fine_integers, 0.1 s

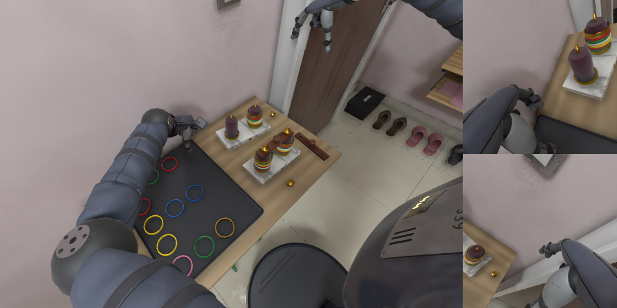R 540 -360 324, 0 0 -100, 100 0 0, 96, tips 15 -12 123, 24 105 124, 6 106 125, -10 40 66, -22 39 60. L 656 42 88, -5 -7 -100, -73 69 -1, 64, tips 15 -7 124, 24 -86 125, 6 -87 125, -10 -40 66, -21 -39 60. Base. Camera 209 222 645, 45 -35 -82, -65 -76 -3
53996,-36027,32354,-22203,-22218,-10,9600,1504,-1227,12299,2370,10538,12434,607,10630,12534,-1017,4038,6588,-2160,3902,5970,65581,4227,8841,12127,-28202,672,6417,1462,-705,12439,2418,-8571,12527,581,-8674,12505,-990,-3991,6588,-2108,-3931,5983,0,0,0

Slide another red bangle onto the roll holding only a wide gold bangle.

54014,-35995,32338,-22214,-22228,-19,9600,1492,-1201,12307,2376,10542,12433,543,10631,12533,-1021,4039,6617,-2109,3922,5955,66621,9147,7033,10891,-29100,430,6408,1471,-689,12438,2416,-8587,12527,586,-8694,12502,-1002,-4037,6564,-2081,-3933,6000,-4,2,1
